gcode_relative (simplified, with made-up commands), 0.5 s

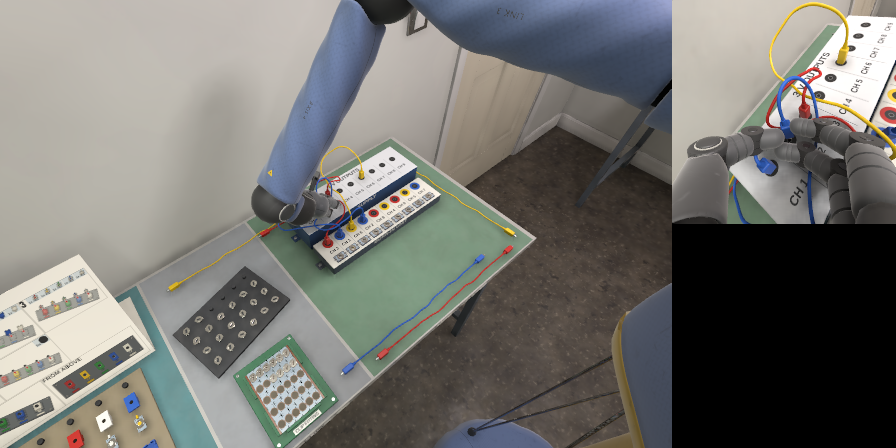R 733 -584 101, 9 -72 -69, -96 13 -25, 0, tips 0 -11 160, 15 16 163, -15 0 157. Base. Camera 494 119 921, 15 -60 -79, -98 -20 -4

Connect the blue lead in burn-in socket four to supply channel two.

G91 G1 X0.4 Y-0.6 Z-0.5
M100 (thumb) 0.0 3.0 -3.1
M100 (index) 0.0 -3.0 -2.0
M100 (middle) 0.0 -2.4 -2.1
